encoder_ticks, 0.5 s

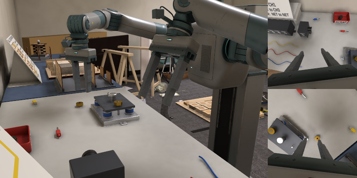R joints 106 12 -103 73 -72 86 21, 690 -30 89, 0 0 -100, 59 -81 -1, 50. L joints 95 66 -70 123 -102 102 71, 572 399 170, 45 15 -88, 30 -95 0, 80. Torso joints 555. Base. Camera 842 933 371, -35 -89 -29, -93 37 -1
3258,2190,876,2873,1230,3024,2291,50,3132,2799,1254,3453,887,3206,2850,80,555,0,0,2048

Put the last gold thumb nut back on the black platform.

3197,2217,893,2872,1166,3013,1954,50,3132,2799,1254,3453,887,3207,2850,80,555,0,0,2048
